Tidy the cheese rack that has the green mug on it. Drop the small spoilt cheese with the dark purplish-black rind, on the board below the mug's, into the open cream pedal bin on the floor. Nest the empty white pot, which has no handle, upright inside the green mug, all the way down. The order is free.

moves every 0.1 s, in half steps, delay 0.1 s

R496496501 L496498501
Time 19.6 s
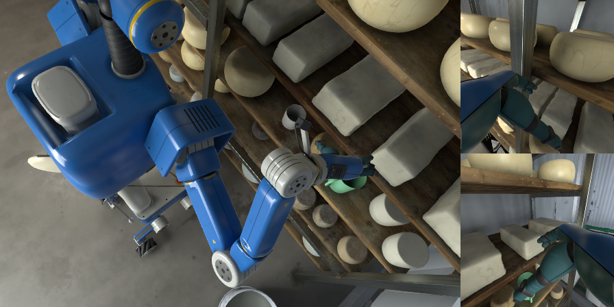C567 R588646313542567561590480460096t515488623i521606624m504606625e530691254 L519611413574568500502498400096t515512623i521394624m504394625e435591453

B497498500
B489491500
B479482500
R496498486 B470474500
B463468500
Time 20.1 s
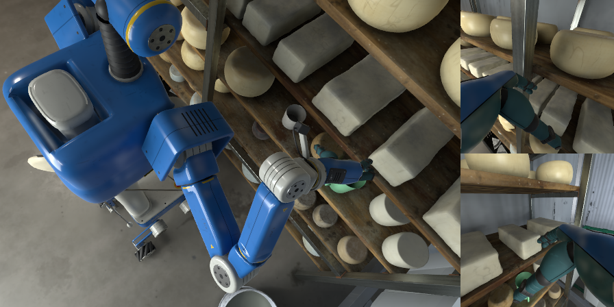C567 R585645306542568560590479461096t515488623i521606624m504606625e528691244 L516611406574568500502497400096t515512623i521394624m504394625e433591442

B456463500
B452459500
B453460501
B455462501
B459466500
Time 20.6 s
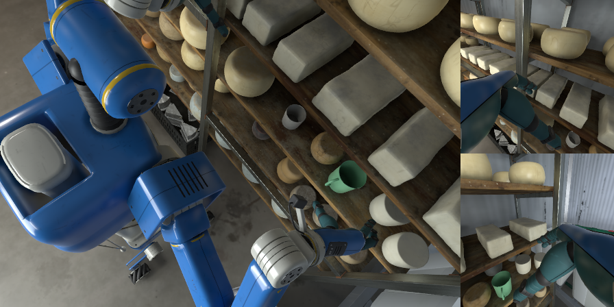C567 R581646270542567561590480460096t515488623i521606624m504606625e523691212 L512611369574568501502499400096t515512623i521394624m504394625e428591410

B466472500
B475479500
B485488500
hold
hold
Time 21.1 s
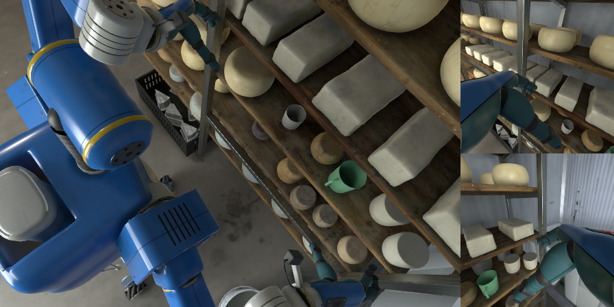C567 R577646254542567561590480460096t515488623i521606624m504606625e520690197 L508611354574568501502499400096t515512623i521394624m504394625e424591396

hold
hold
hold
hold
hold
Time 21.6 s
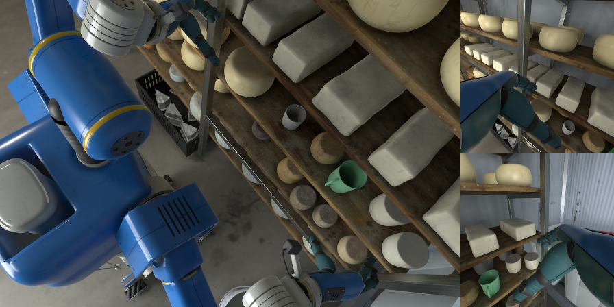C567 R577646257542568561590480461096t515488623i521606624m504606625e520691198 L508611357574568500502498400096t515512623i521394624m504394625e425591396

hold
hold
hold
hold
R494498500 L494500500
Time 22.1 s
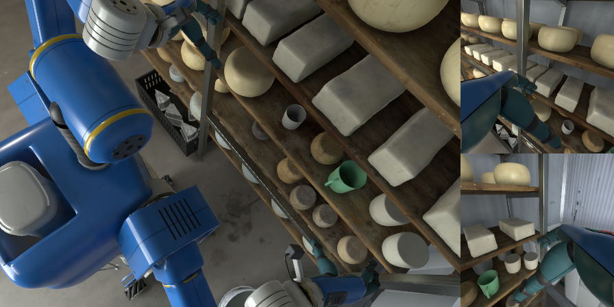C567 R578646256542567561590480461096t515488623i521606624m504606625e520691197 L509611356574568500502498400096t515512623i521394624m504394625e425591395

R496506499e500512500 L496506499e503508497
R498516499e500520500 L498516499e503518497
R498526499e500530500 L498526499e502530499
R498534499e500536500 L498534499e501536498
R498542501e498546499 L496542501e501542498
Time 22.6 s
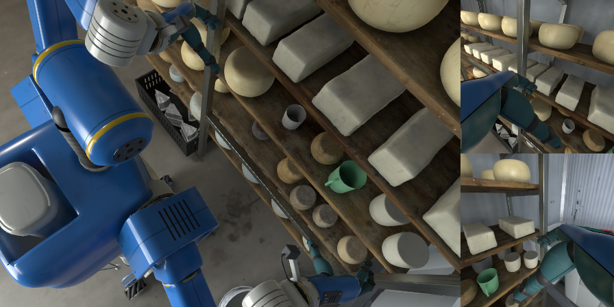C567 R578652256542567561590480461096t515488623i521606624m504606625e520697197 L509617356574568500502498400096t515512623i521394624m504394625e425596395

R496548501e496552501 L496548501e502544501
R496548501e496552501 L496550501e504544501
R496544501e498548501 L496546501e502542501
R498540501e498544499 L496542501e502542501
R498540501e500544500 L496542501e501542498
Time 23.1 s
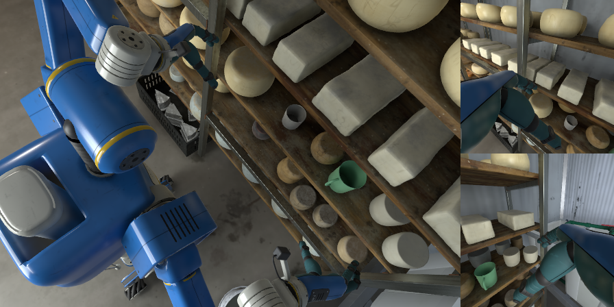C567 R578663256542567561590480461096t515488623i521606624m504606625e519707198 L509628356574568501502498400096t515512623i521394624m504394625e425606396

R496538501e500542500 L496538501e501542498
R496538499e500542500 L496538501e501542498
R496538499e500542500 L496538501e502542499
R498540501e500544500 L498542501e502542499
R498538501e500542500 L498540501e502542499
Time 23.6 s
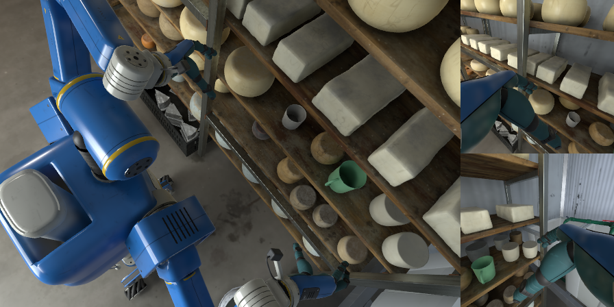C567 R578675256542567561590480461096t515488623i521606624m504606625e519720198 L509641356574568501502498400096t515512623i521394624m504394625e425619396

R496538501e500542500 L496540501e501542498
R496540501e500544500 L496540499e501542498
R496540501e500544500 L496540499e501542498
R498542499e500546500 L496542501e502544499
R498538499e500542500 L498540501e501544498
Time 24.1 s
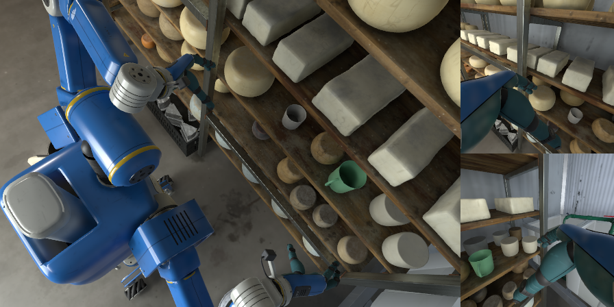C567 R578686256542567561590480461096t515488623i521606624m504606625e519729198 L509651356574568500502498400096t515512623i521394624m504394625e425628396

R498540501e500544500 L498540501e501544498
R496540501e500544500 L496540501e502544499
R496540501e500546500 L496542501e502544501
R496540501e500544500 L496542501e502542499
R498538501e500542500 L498540501e501542498
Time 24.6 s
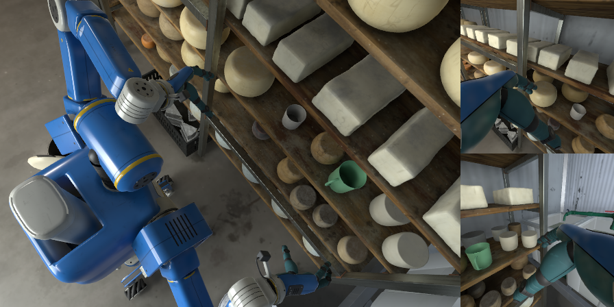C567 R578698256542567561590480461096t515488623i521606624m504606625e519743198 L509663356574568501502498400096t515512623i521394624m504394625e425642396

R498538499e500542500 L496538501e501542498
R498540499e500544500 L496542499e501542498
R496542501e498544499 L496542499e502542499
R496540501e500544500 L498542501e502544499
R498538501e502542501 L498538501e501544498
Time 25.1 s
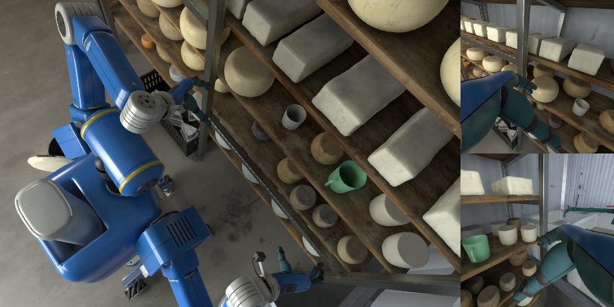C567 R578708256542567561590480461096t515488623i521606624m504606625e519752198 L509673356574568501502498400096t515512623i521394624m504394625e425651396

R498532501e504538499 L498534501e501544498
R498524499e504528499 L496526501e501536496
R496516499e502520499 L496516501e501524498
L496506499e501510498
hold
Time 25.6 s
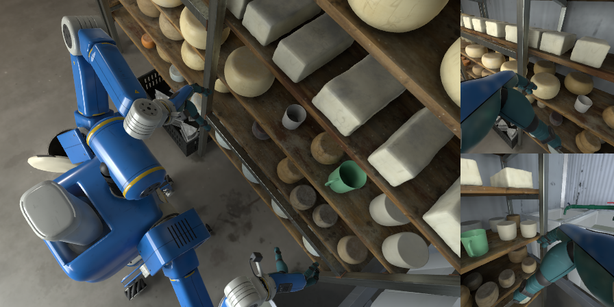C567 R578716256542567561590480461096t515488623i521606624m504606625e520761197 L509681356574568500502498400096t515512623i521394624m504394625e425661395

R498498501
hold
hold
R507504512503494497500
R519510529506488493500
R535518550509482490500
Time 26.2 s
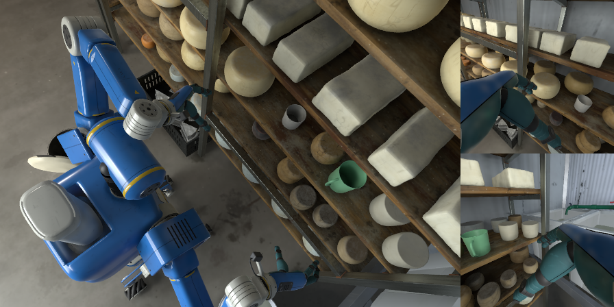C567 R580717259541565564591479464096t515488623i521606624m504606625e520763198 L509681356574568500502498400096t515512623i521394624m504394625e425661395

R548522569510476486500
R552522584513474483500
R548520590516474482500
R544516599517478484500
R537510599517482486500
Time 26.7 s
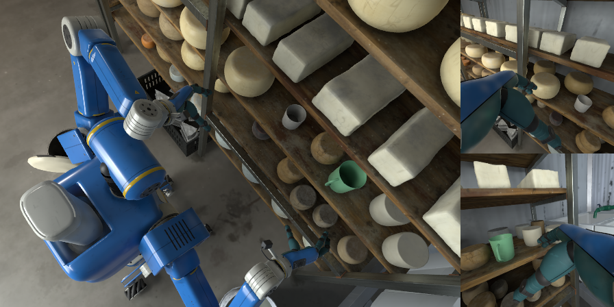C567 R593722280533552579593470480096t515488623i521606624m504606625e525771205 L509681356574568501502498400096t515512623i521394624m504394625e425661395

R529504605519484487500
R522500607518488489500
R513496610517492493500
R505492610514496496500
R496490610513500498500
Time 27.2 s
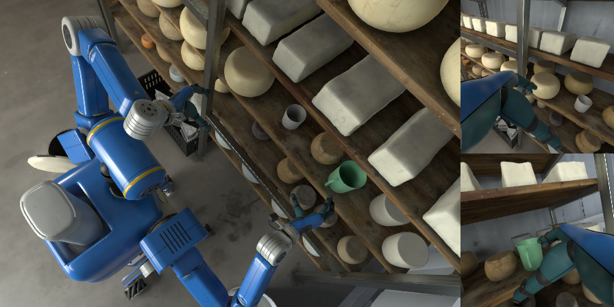C567 R598723309529538588593465485096t515488623i521606624m504606625e539772215 L509681356574568501502498400096t515512623i521394624m504394625e425661395

R488488609512504502500
R480490609508508507500
R474490607507510511500e578458582
R470494608504512516500
R468498607503514520500
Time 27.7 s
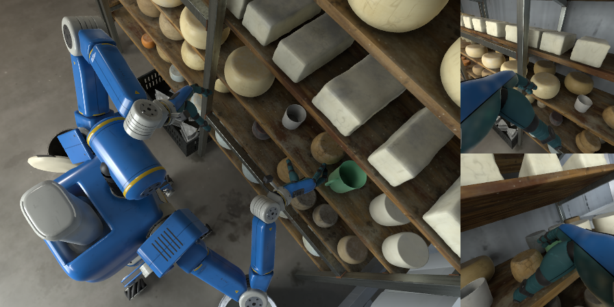C567 R594721337533533588593473476096t515488623i521606624m504606625e559763235 L509681356574568501502498400096t515512623i521394624m504394625e425661395

R466500607500514521500
R464502606498514520500
R469504597496514520500
R476508587497512518500
R487508565498506512500
